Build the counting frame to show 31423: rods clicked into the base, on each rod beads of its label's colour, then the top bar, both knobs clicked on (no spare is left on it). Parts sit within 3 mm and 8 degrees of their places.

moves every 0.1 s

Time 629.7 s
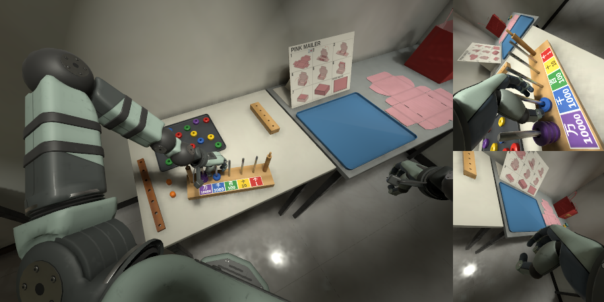C555 R608612299500600500548500588009t515524591i515555591m505537562r491534555e612530218 L489650331500600500416500445038t513486605i520435605m505435605r492466555e428543314 E521554

L498461498
L498452498
L492457503500498501500
L481473513500496501500
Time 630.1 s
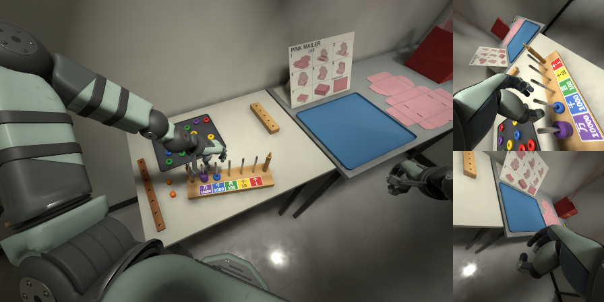C555 R608612299500600500548500588009t515524591i515555591m505537562r491534555e612530218 L487632331500600501417501444038t513486605i520435605m505435605r492466555e424529304 E521554

L470492523500492500500
L463508529500488500500e478513497
L461519530500485500500
L461525529500483500500
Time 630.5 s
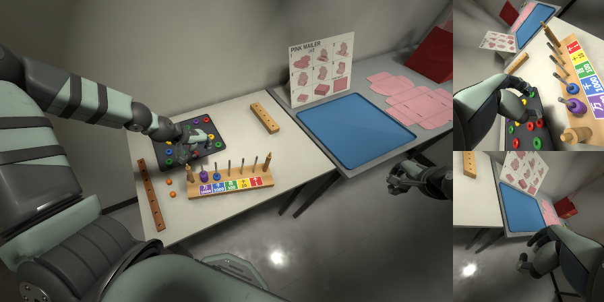C555 R608612299500600500548500588009t515524591i515555591m505537562r491534555e612530218 L473634342500600500427500432038t513486605i520435605m505435605r492466555e415532301 E521554

L462528529500482500500
L464529528500483500500
L466531526500484500500
L466533526501486500500
